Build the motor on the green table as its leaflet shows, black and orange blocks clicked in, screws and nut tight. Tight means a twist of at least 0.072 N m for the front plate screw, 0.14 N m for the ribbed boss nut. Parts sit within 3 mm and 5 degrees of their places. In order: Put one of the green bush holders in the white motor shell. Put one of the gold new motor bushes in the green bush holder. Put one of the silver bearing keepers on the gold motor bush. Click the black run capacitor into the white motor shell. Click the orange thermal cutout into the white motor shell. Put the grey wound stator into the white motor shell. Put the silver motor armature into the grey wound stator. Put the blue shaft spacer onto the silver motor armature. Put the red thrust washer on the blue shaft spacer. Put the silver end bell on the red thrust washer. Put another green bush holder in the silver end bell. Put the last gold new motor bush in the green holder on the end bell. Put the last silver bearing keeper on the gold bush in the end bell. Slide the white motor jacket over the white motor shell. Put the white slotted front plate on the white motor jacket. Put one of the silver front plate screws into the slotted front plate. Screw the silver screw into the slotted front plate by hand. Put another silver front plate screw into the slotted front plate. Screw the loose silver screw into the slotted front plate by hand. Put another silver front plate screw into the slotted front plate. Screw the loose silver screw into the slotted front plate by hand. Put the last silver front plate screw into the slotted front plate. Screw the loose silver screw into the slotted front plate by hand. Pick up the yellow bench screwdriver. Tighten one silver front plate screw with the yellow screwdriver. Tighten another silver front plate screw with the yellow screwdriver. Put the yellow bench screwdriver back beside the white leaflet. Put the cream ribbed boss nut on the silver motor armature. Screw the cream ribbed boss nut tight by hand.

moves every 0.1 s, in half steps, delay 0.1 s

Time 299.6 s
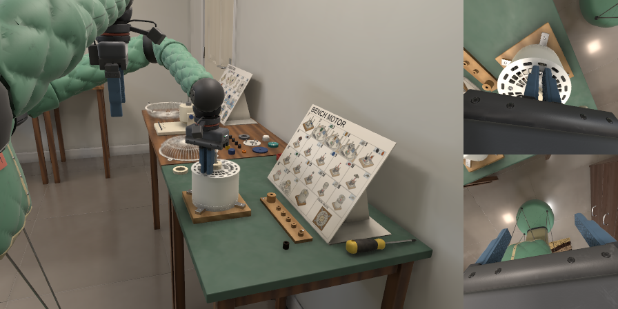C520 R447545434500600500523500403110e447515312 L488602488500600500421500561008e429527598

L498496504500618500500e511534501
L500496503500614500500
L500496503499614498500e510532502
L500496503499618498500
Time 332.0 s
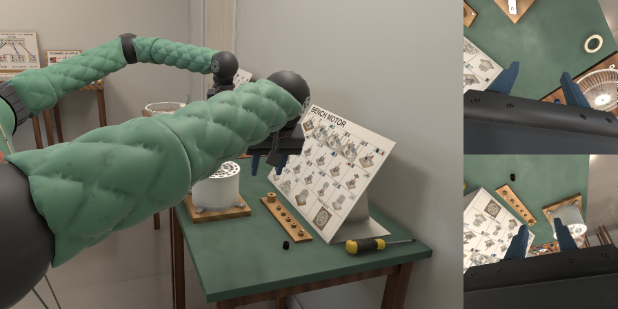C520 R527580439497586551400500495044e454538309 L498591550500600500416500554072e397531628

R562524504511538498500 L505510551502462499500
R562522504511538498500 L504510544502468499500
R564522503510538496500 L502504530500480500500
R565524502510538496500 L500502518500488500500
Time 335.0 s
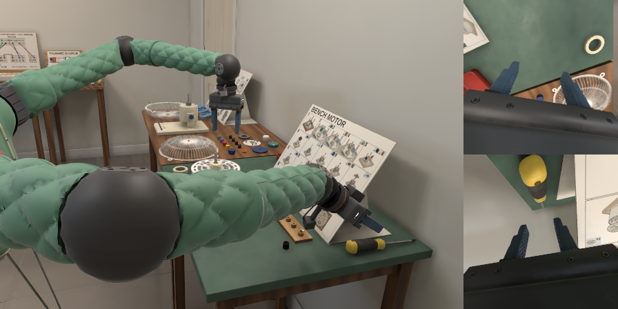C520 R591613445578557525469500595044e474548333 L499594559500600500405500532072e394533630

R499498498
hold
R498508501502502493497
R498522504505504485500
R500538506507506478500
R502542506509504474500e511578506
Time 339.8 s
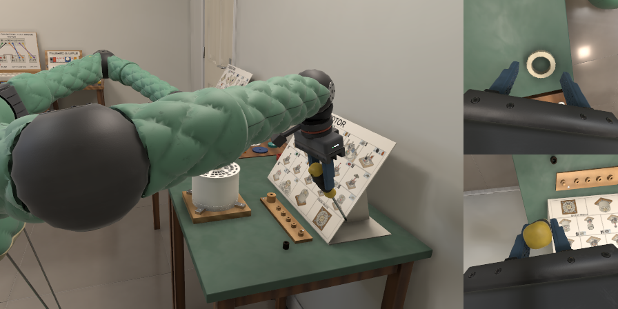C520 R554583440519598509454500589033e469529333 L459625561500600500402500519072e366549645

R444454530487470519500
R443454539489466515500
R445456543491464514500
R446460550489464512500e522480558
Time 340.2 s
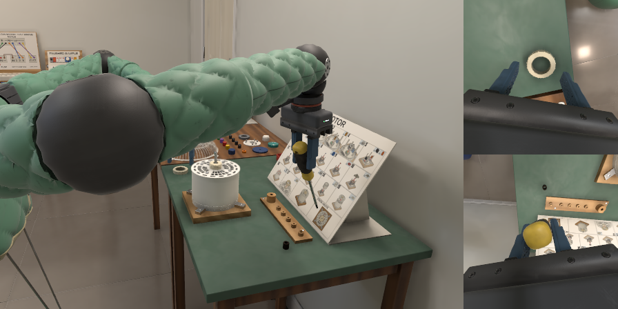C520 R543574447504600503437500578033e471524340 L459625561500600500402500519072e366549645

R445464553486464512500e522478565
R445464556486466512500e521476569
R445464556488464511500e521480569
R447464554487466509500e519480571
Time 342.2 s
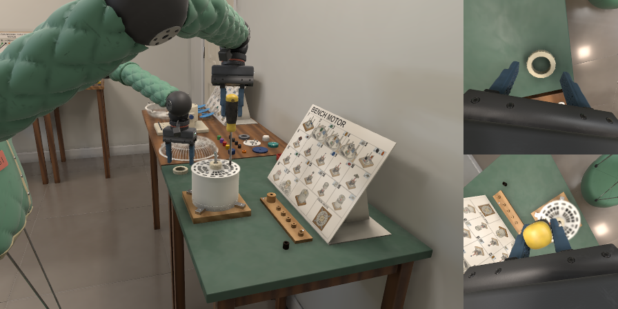C520 R504562492500594466400501503033e470494389 L459625561500600499402500519072e366549645

hold
R497496497
hold
R496496495 L499496496
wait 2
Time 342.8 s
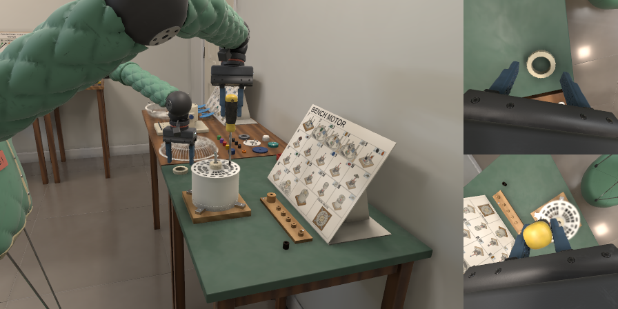C520 R504562492500594466400501503033e470494389 L459625561500600499402500519072e367549645

hold
R500504497498500501506
R502510499
R500510497
R500508497
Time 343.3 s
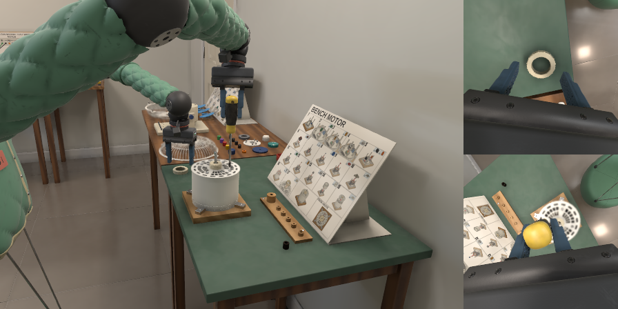C520 R504564492499594465400500503033e471495389 L459625561500600499402500519072e367549645

R497506497
R497504497
R497502497
R497502497
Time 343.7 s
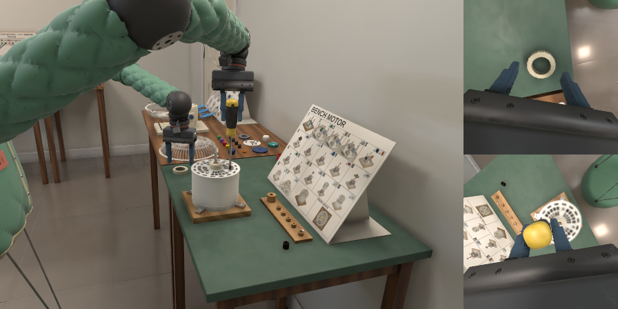C520 R504565492499594465400500503033e471496389 L459625561500600499402500519072e367549645

hold
hold
R499500498500516500500
R497500497500530500500e504504517
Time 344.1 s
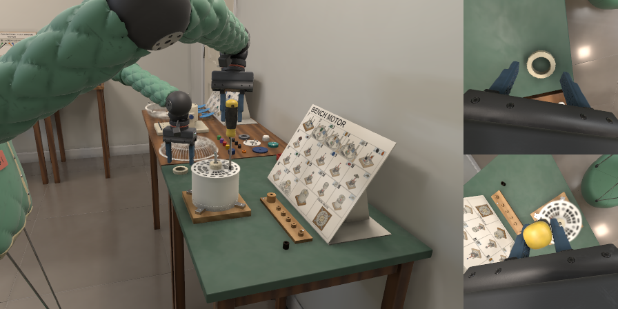C520 R504566492499594465400501504033e471496389 L459625561500600499402500519072e367549645

R497500497500538500500
R497500497502540499500
R499500498500540500500
R499500498500540500500
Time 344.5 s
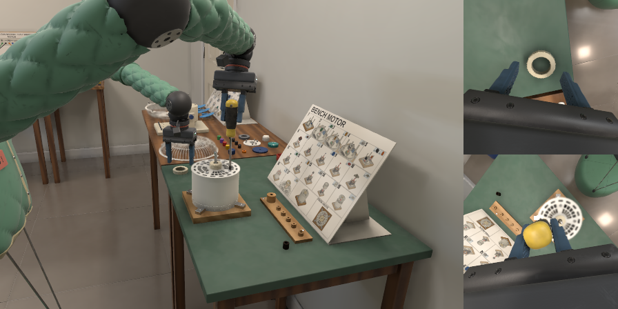C520 R504566492490594467405500530033e471495390 L459625561500600499402500519072e367549645

R497500497500540497500e502502511
R497500497500542497500
R497500497500542497500
R499500498499540498500
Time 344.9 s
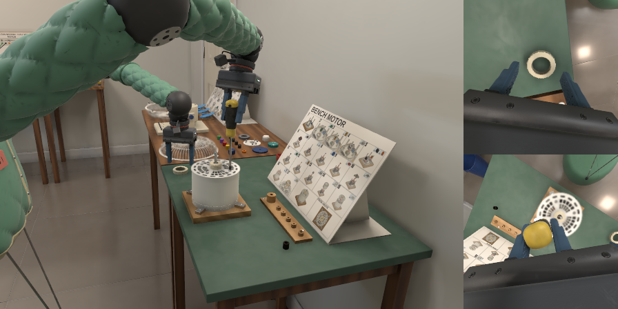C520 R503566492481594471416500555033e471494389 L459625561500600499402500519072e367549645

R499500498499536498500
R497498497502530499500
R499498496502522499500
R499498496502516499500
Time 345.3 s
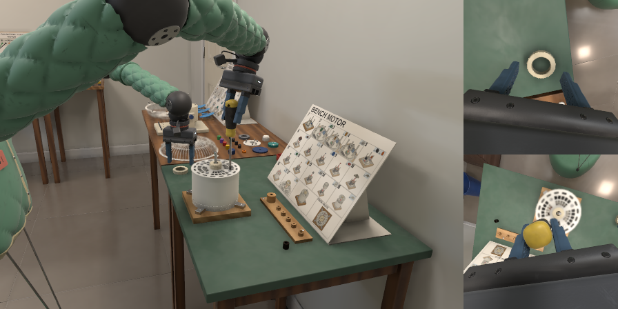C520 R503566492475594476430500571034e470494388 L459625561500600499402500519072e367549645

R500498497499512498500e502502514
R499498498499508498500
hold
hold
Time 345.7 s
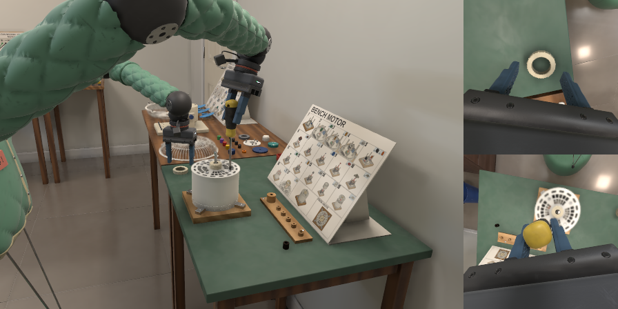C520 R503566492474594477434500576034e470493388 L459625561500600499402500519072e367549645

hold
R499498496502498499500
R499496496500494497500
R500490497499494498500
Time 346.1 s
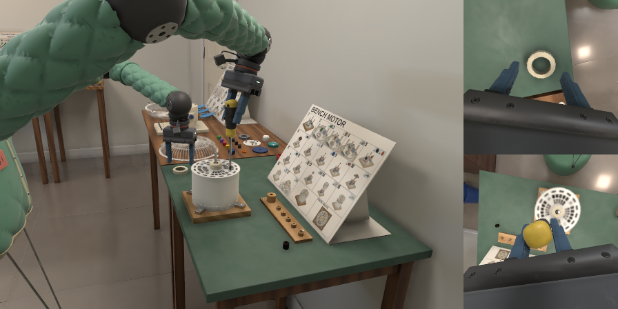C520 R503566492474594477434500575034e470493388 L459625561500600499402500519072e367549645

R498482501499496498500
R492474515499488498500
R485472532500476500500
R481478545500468500500
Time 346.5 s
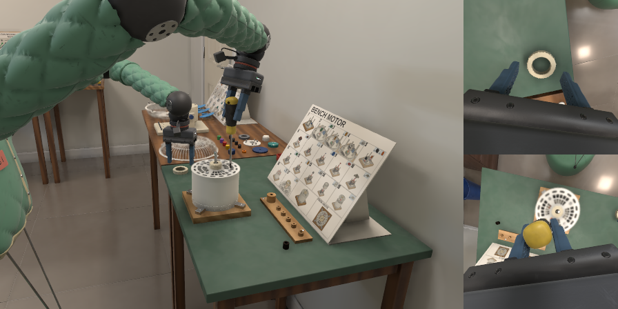C520 R503562494476594475429501570034e469492392 L459625561500600500402500519072e367549645

R482492550500468500500
R484502546500472500500e509514562
R486508539500478500500e508514554
R488508526502486499500e507514542
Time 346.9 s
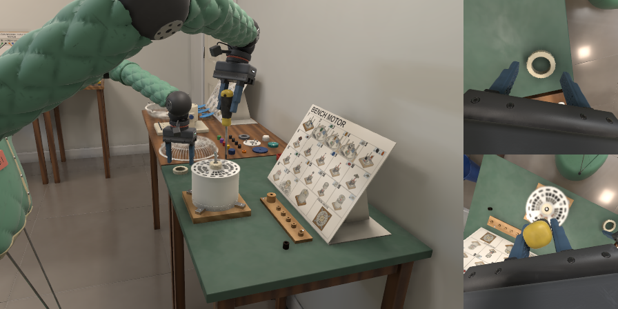C520 R500562505482594470415501553034e470493402 L459625561500600499402500519072e367549645

R493506514502492499500e509516529
R495500504e507514520
Re507512518
hold
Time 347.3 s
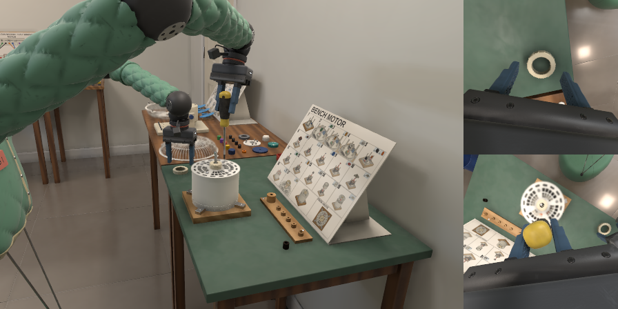C520 R499563508484594470413501549034e470493404 L459625561500600500402500519072e367549645

hold
R496502498 L499498498
R496506498
R496508498
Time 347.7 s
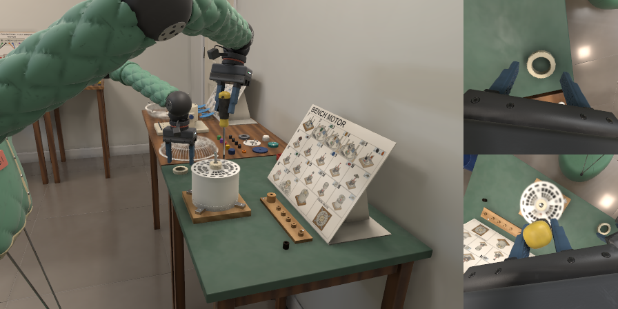C520 R498564508484594469413501549034e470494404 L459625561500600499402500519072e367549645

R497506497
R497506497
R499504498501502502500
R499502498501514502500
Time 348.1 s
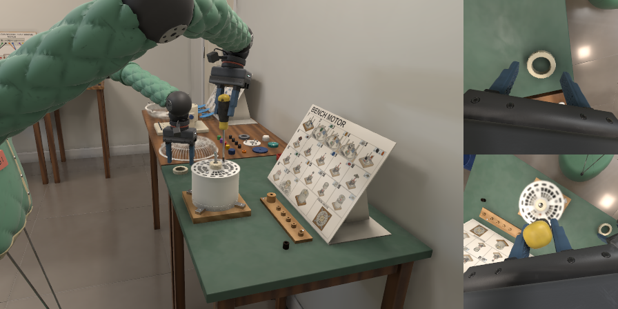C520 R498565508484594470413501549034e471494404 L459625561500600499402500519072e367549645

R499502498500526500500
R497502497500532500500
R497502497500536500500e501504507
R497502497500536500500
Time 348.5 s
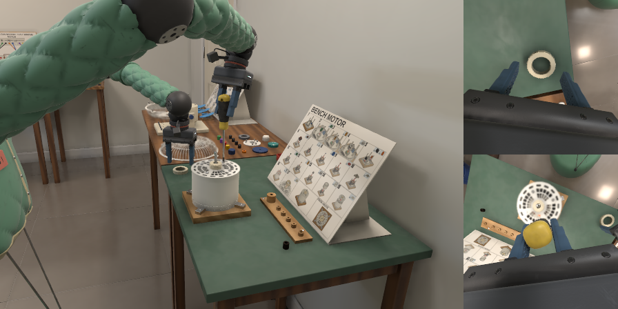C520 R498566508477594474425500566034e470494403 L459625561500600499402500519072e367549645

R497502497500536500500
R497502497499534498500
R497502497500534500500
R497502497500530500500
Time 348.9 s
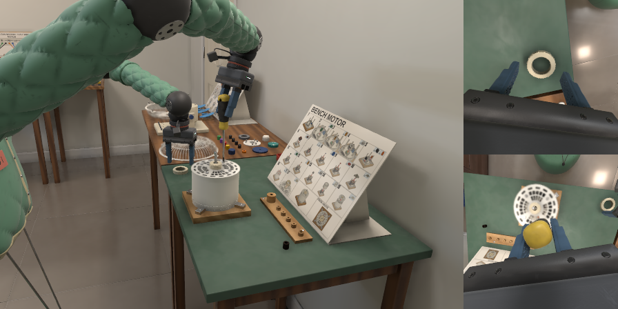C520 R498565508472594480443500582034e470493401 L459625561500600499402500519072e367549645

R497502497500524500500
R497502497499518498500
R497502497499514498500
R499502496499508498500
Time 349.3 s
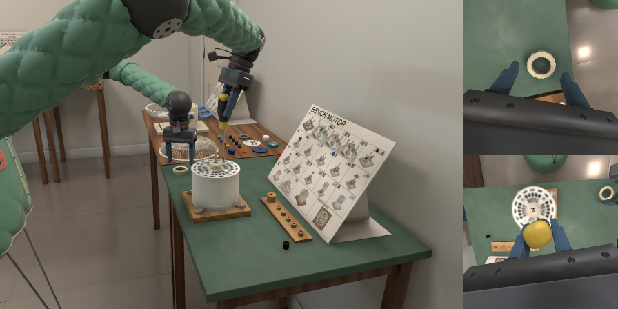C520 R498565509469594484455500589034e469492400 L459625561500600499402500519072e367549645

R499502496500506500500
hold
hold
hold
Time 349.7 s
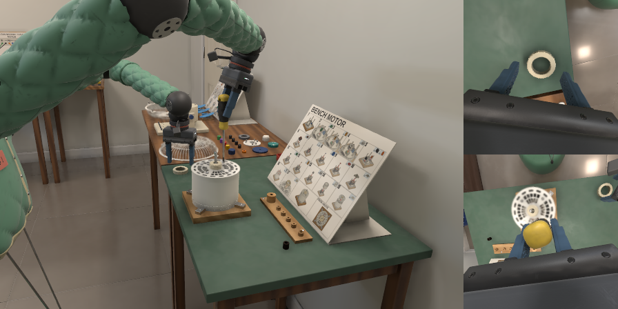C520 R498565508469594485458500591034e470492399 L459625561500600499402500519072e367549645

R499502498499516498500
R499502498499532498500e500498506
R497502497500540500500
R497502497500540500500
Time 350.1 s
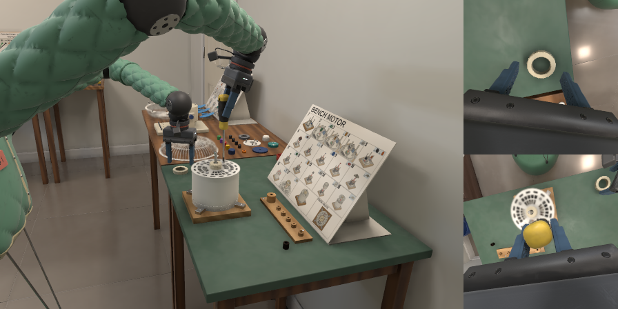C520 R498566509467594491474500597034e468490397 L459625561500600499402500519072e367548645

R497502497499536498500
R499502496499528498500
R499500496497520500500
R500500497498514501500
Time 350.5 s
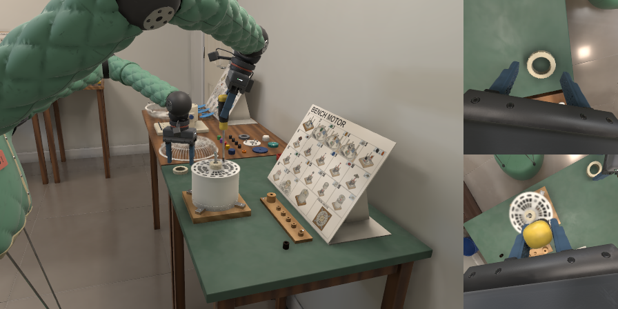C520 R498566509466594498494500600034e467489395 L459625561500600499402500519072e367549645

R497500497500510500500
R497500497500506500500
R497500497499504498500
hold
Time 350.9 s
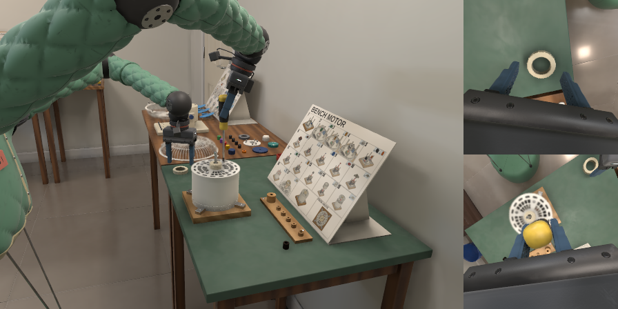C520 R498566509465594500500500600033e467489394 L459625561500600500402500519072e367549645

hold
hold
R499500496500514500500
R499500496500530500500e495496504
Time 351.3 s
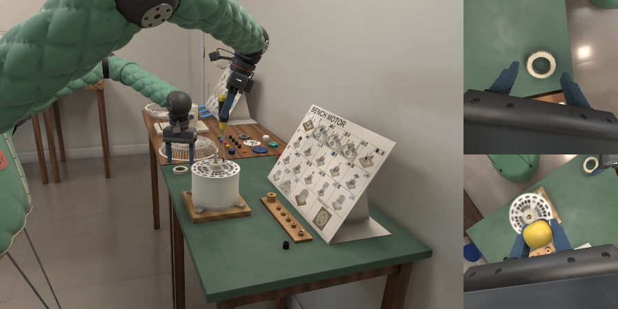C520 R498566509465594501503500600034e467488394 L459625561500600499402500519072e367549645

R499500496500536500500
R497500497499538498500
R499500498497540500500
R499500498497540500500
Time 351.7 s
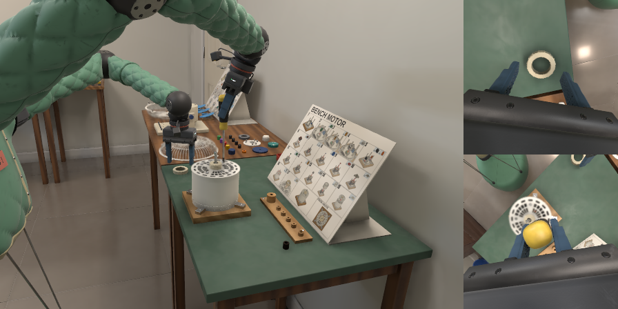C520 R498566509467594510528500596034e464485391 L459625561500600499402500519072e367549645

R499500498498540501500
R500498497500538500506
R499498496500534500500
R497498497499528498500
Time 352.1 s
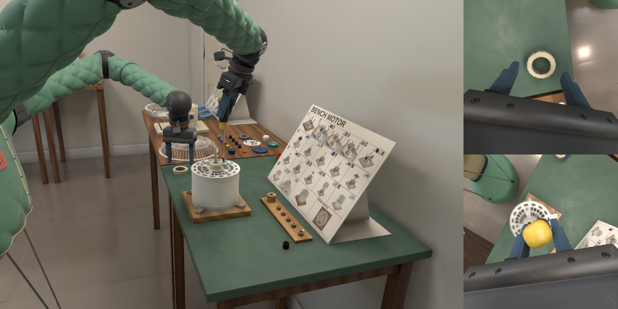C520 R498566509470594518551500586034e461481388 L459625561500600499402500519072e367549645

R497498497497520500500
R497498497498514501500
R499498496500510500500
hold
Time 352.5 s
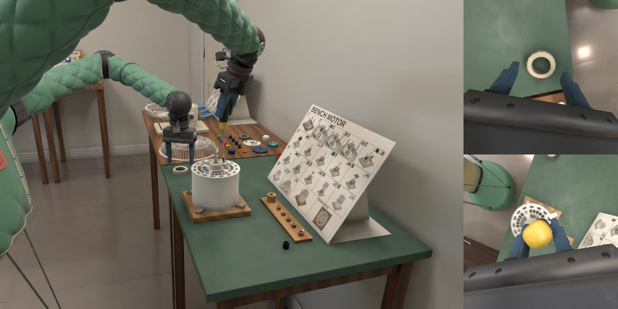C520 R498566509472594521560500580034e459480387 L459625561500600499402500519072e367549645

R499498496499504498500
hold
hold
R499496498498496501500
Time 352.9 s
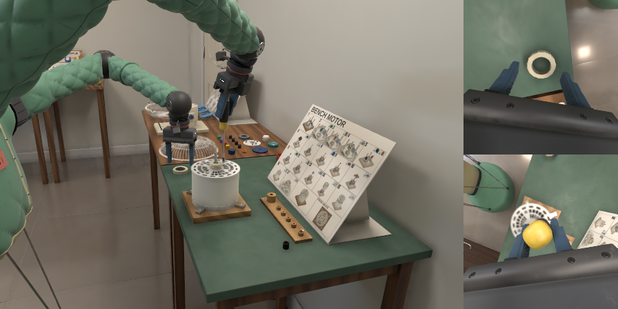C520 R498566509473594521561500579034e459479387 L459625561500600499402500519072e367549645

R497494497498492501500
R497488497500492500500
R496480495500492500500
R492478494500482500500
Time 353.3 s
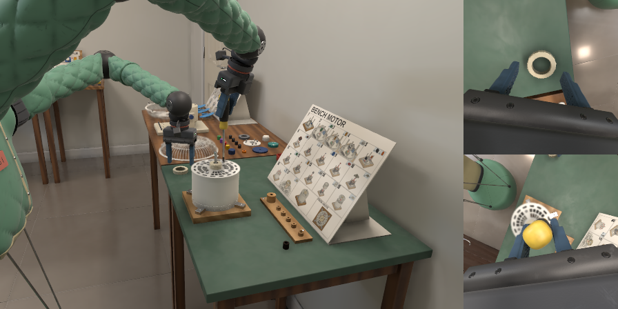C520 R498564509471594519556501583034e459480387 L459625561500600499402500519072e367549645

R486482493500468500500e517516520
R485488492500460500500e520520523
R485488492500460500500
R485490492500460500500
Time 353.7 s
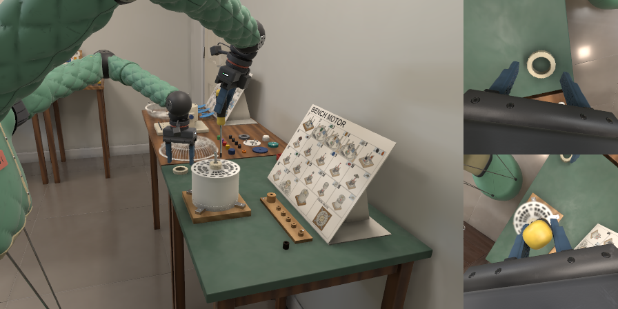C520 R495562508468594511534501594034e461481389 L459625561500600499402500519072e367549645

R484492490500460500500
R482494492500460500500
R482496492500460500500
R482496492500460500500
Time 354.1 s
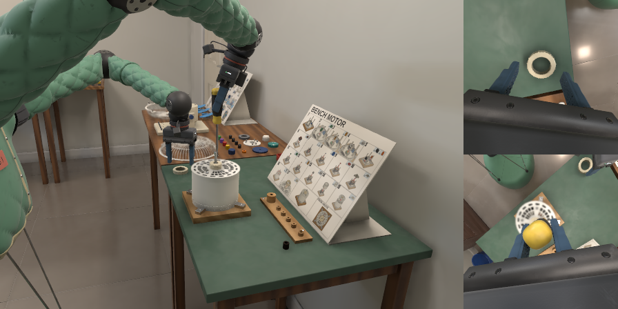C520 R492561507466594501506501600034e463484390 L459625561500600499402500519072e367549645

R482498489500458500500
R484496490500460500500e514516522
R484496490500460500500e513516524
R482496492500460500500e513516524
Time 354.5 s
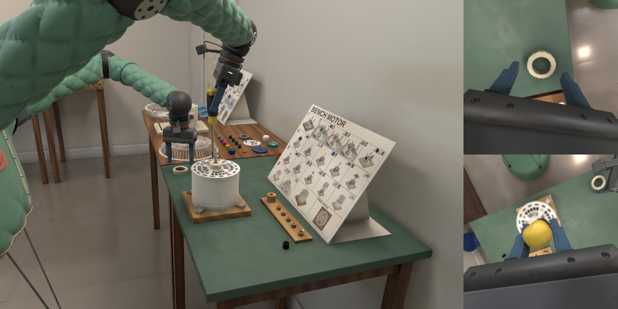C520 R489561505467594491477501597034e465486392 L459625561500600499402500519072e367549645

R482500492501460502500e514518522
R484500490500460500500
R484500490500460500500
R481502490500460500500
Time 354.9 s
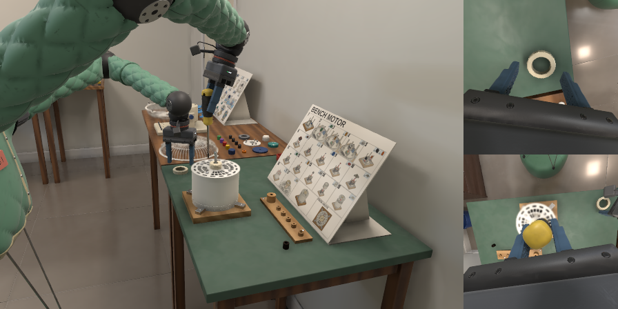C520 R486561504471594482450501586034e466487393 L459625561500600499402500519072e367549645

R478506490500462500500
R482506492500472500500
R489504494500482500500
hold
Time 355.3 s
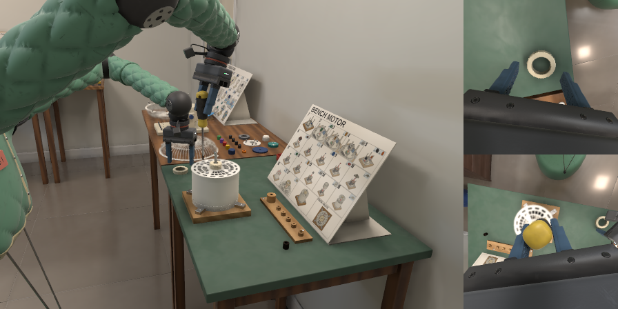C520 R483563503475594476433501574034e467489394 L459625561500600499402500519072e367549645

R497498497500496500500
hold
hold
R496502498
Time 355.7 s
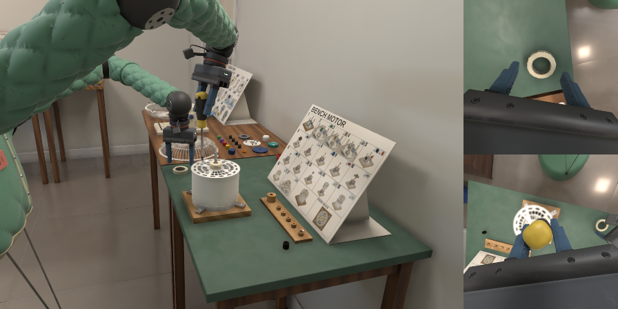C520 R483563503475594476431501573034e467489394 L459625561500600499402500519072e367549645

R494506500
R496508498
R497506497
R499506496
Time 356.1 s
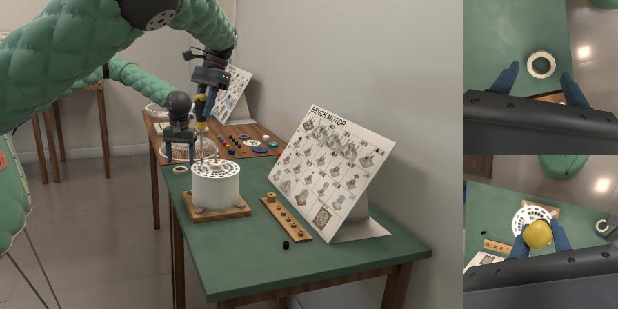C520 R482565503475594476431501573034e468490394 L459625561500600499402500519072e367549645

R497504497500502500500
R499502498500516500500
R499502498500530500500e500502506
R499502498500536500500
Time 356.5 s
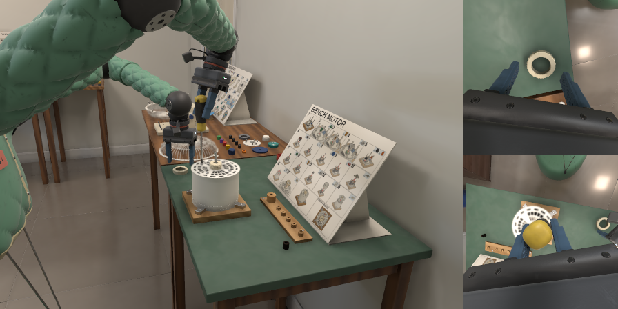C520 R482566503473594479439500580034e467489394 L459625561500600499402500519072e367549645

R497502497500536500500
R497500497499538498500
R497500497499538498500
R497500497499538498500
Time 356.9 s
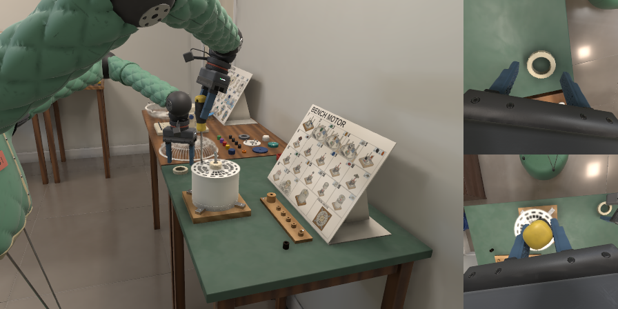C520 R482566503468594487462500593034e466488391 L459625561500600499402500519072e367549645

R497500497500538500500
R499500498500538500500e496492498
R499500498499538498500
R499500498499540498500
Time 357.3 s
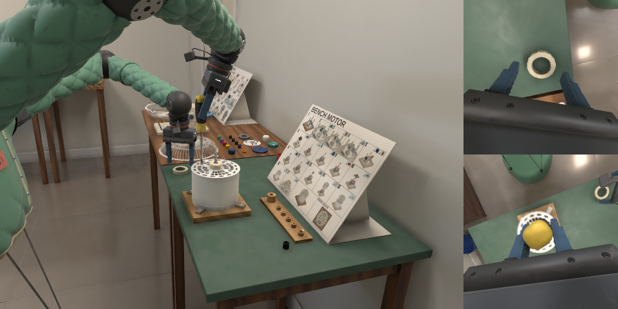C520 R482566504465594496488500599034e464485388 L459625561500600499402500519072e367549645

R497500497499538498500
R499500496499538498500
R500500497499536498500
R500500497500532500500
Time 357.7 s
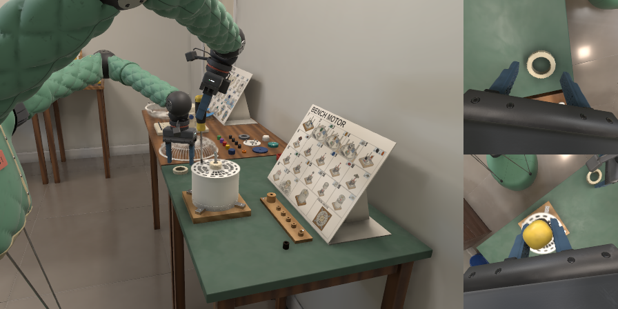C520 R482566504466594505515500599034e461482384 L459625561500600499402500519072e367549645

R497500497498526501500
R497500497497520500500
R497500497497514500500
R499498496499508498500
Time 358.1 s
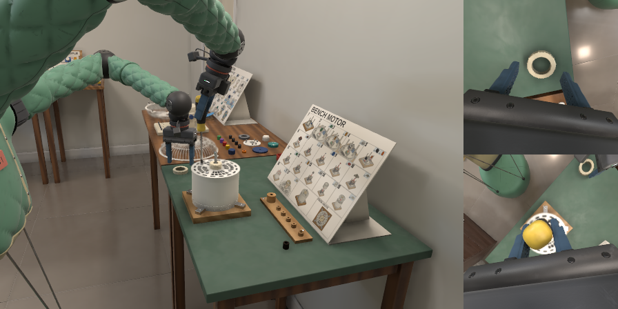C520 R482566504467594510530500595034e459480383 L459625561500600499402500519072e367549645

R499498496500506500500
hold
hold
hold
